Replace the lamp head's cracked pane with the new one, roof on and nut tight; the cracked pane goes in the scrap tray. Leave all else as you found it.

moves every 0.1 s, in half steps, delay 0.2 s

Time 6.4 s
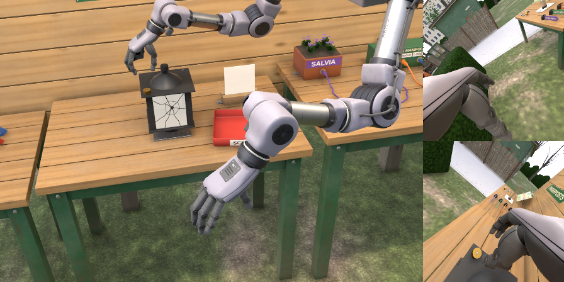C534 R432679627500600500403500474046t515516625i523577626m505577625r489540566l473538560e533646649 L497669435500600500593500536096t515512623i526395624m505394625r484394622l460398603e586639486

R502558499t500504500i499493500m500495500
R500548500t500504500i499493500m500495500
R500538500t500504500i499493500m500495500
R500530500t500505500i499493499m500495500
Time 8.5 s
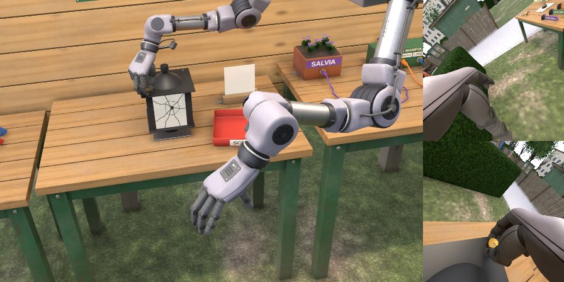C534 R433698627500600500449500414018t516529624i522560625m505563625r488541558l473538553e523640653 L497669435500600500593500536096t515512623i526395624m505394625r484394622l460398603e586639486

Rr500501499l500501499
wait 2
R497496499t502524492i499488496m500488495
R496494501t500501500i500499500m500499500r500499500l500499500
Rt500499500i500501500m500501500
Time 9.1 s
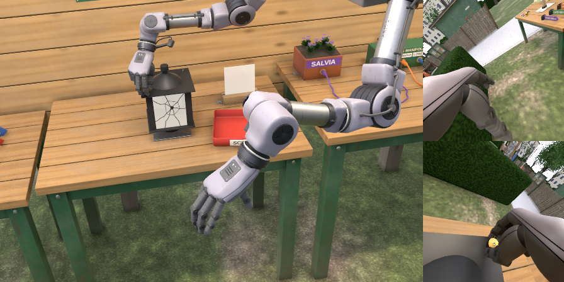C534 R433698627500600500465500406017t515529624i522560625m505563625r488543556l472540551e518636652 L497669435500600500593500536096t515512623i526395624m505394625r484394622l460398603e586639486

hold
R496496493t500501499i500500499m500501499
R489496485t500500499i500500499
R464498487t500498499i500504500m500504500
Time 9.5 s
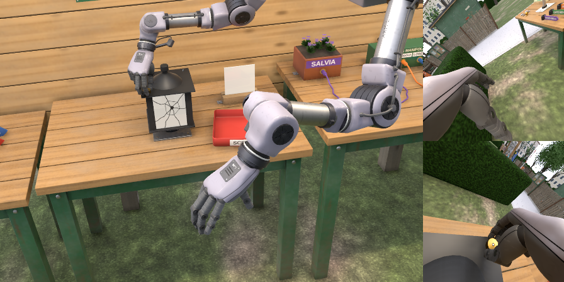C534 R433698627500600500465500406023t516526625i522563626m505565625r488542556l473539551e518636652 L497669435500600500593500536096t515512623i526395624m505394625r484394622l460398603e586639486

R445498500m500503500
R462496519i500503500m500501500
R501498535t499503499i500502500r500500502l500500502
R542504530t499502500r500499505l500499504
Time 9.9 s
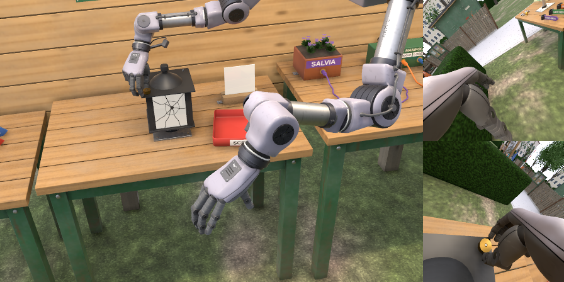C534 R427697626500600500465500406031t516521624i522565625m505567625r488542556l473539551e510631647 L497669435500600500593500536096t515512623i526395624m505394625r484394622l460398603e586639486

R561502507t500503500r500500506l500499506
R570502489t500502501m500501501r500499506
R574506488i499494499l500500503
R545508478i500496499m500494499
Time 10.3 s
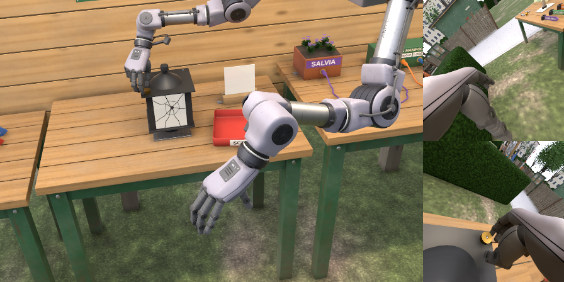C534 R431697630499600500465499406031t515524623i523573626m505567625r489541560l473538555e517635654 L497669435500600500593500536096t515512623i526395624m505394625r484394622l460398603e586639486

R502504468i500499500m500492498
R458496474m500498499r500500501l500500501
R437498496t500501500r500500502
R431500508m500501500l500500501
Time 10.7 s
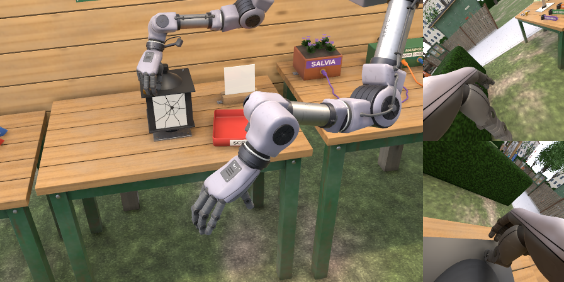C534 R440698625500600500465500406027t515525624i522567625m505567625r489540564l473538558e525641655 L498669435500600500593500536096t515512623i526395624m505394625r484394622l460398603e586639486

R432498510
R458494520t496508499
R503498535
R544504531t500501500
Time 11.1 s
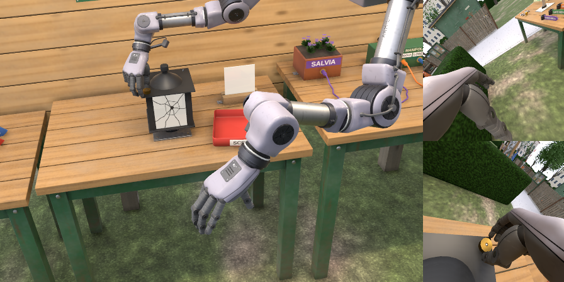C534 R427698626500600500465500406030t516522625i522567625m505567625r489540566l473538559e510631647 L497669435500600500593500536096t515512623i526395624m505394625r484394622l460398603e586639486

R561502507
R570502489
R572504488
R544506479i500496499
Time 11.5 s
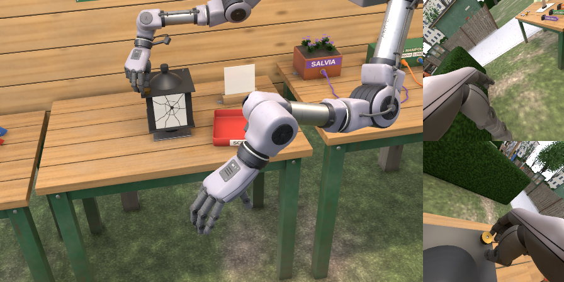C534 R431697630499600500465499406029t515527624i523573626m505567625r489540566l473538559e517635654 L497669435500600500593500536096t515512623i526395624m505394625r484394622l460398603e586639486

R502504468i500499500m500492498
R459498472m500498500
R437498496i500501500
R432498510m500501500
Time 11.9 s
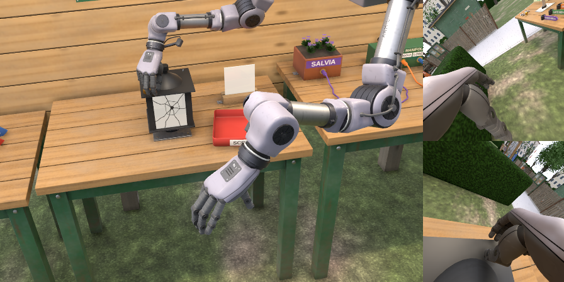C534 R440698626500600500465500406026t515526624i522567625m505567625r489540566l473538559e525641655 L498669435500600500593500536096t515512623i526395624m505394625r484394622l460398603e586639486

R430498511
R460496518t495507499
R503498533t498505499
R543504534t500501499
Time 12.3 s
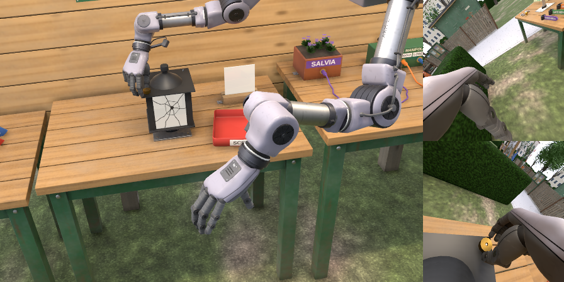C534 R427698626500600500465500406030t516523625i522567625m505567625r489540566l473538559e510631647 L497669435500600500593500535096t515512623i526395624m505394625r484394622l460398603e586639486

R560502509t501500500
R570502489
R572504488i499493499
R544506479i500495499m500493499
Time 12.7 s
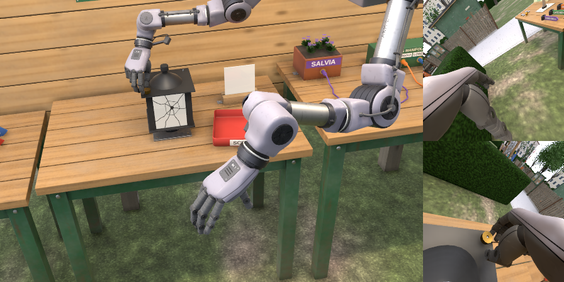C534 R430697631499600500465500406028t514527624i523572626m505567625r489540566l473538559e517635654 L497669435500600500593500536096t515512623i526395624m505394625r484394622l460398603e586639486

R500502468i500499500m500492499
R459498474m500498500
R439498495
R431500508m500501500
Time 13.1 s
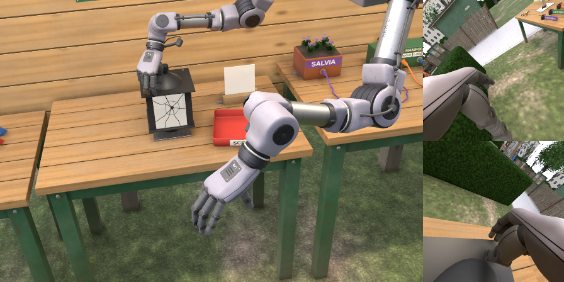C534 R441698627500600500465500406026t515526624i522567625m505568625r489540566l473538559e525641655 L498669435500600500593500536096t515512623i526395624m505394625r484394622l460398603e586639486

R432496510
R458496518t495507499
R497498535
R515504533t500501500
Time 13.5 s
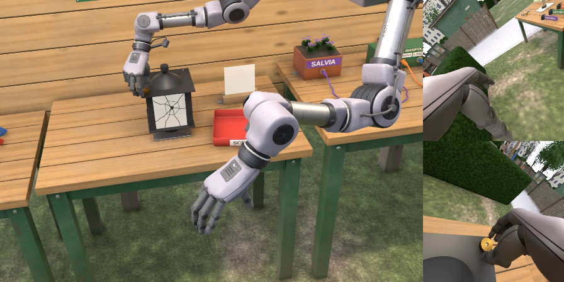C534 R427698626501600500465500406030t516522625i522567625m505567625r489540566l473538559e510631647 L497669435500600500593500536096t515512623i526395624m505394625r484394622l460398603e586639486

hold
hold
hold
R501500502
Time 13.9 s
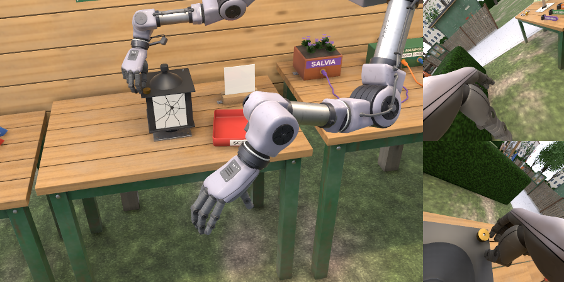C534 R427697631500600500465500406026t515526624i522567625m505567625r489540566l473538559e510630650 L498669435500600500593500536096t515512623i526395624m505394625r484394622l460398603e586639486

hold
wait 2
R499500503
hold
hold
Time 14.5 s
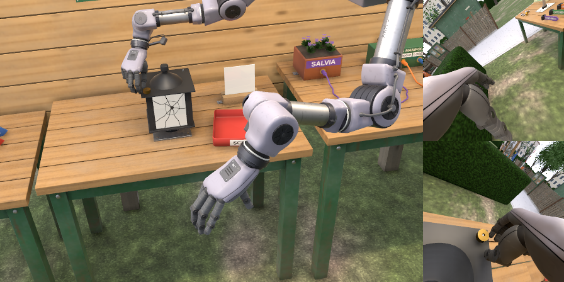C534 R427697631500600500465500406026t515526625i522567625m505567625r489540566l473538559e510630650 L497669435500600500593500536096t515512623i526395624m505394625r484394622l460398603e586639486

hold
R528502497
R557502494
R575504492
